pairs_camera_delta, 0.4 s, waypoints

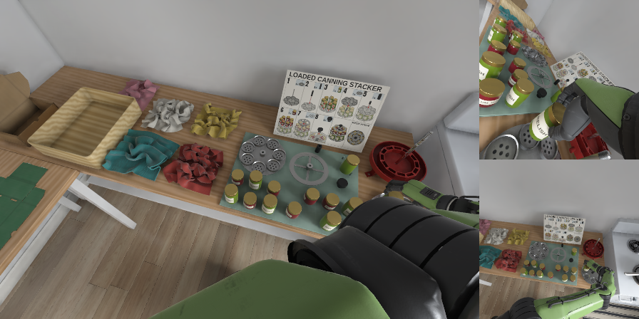R 542 135 764, -2 32 95, -55 -79 25, 45, tips 15 16 124, 24 77 126, 7 77 125, -10 43 56. Base. Head -25 57. Camera 852, 0 -54 -84

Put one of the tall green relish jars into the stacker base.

position x=+0 y=+21 z=+32 rotation rx=+0.2 ry=+5.9 rz=+9.0 grip=-15 thumb thumb_x=+2 thumb_y=+17 thumb_z=-3 index index_x=-1 index_y=-9 index_z=-1 middle middle_x=+0 middle_y=-9 middle_z=-2 ring ring_x=+0 ring_y=-1 ring_z=+0 | base forward=+1 left=+0 turn_left=+0.0 | head pan=+0.5 tilt=-0.7
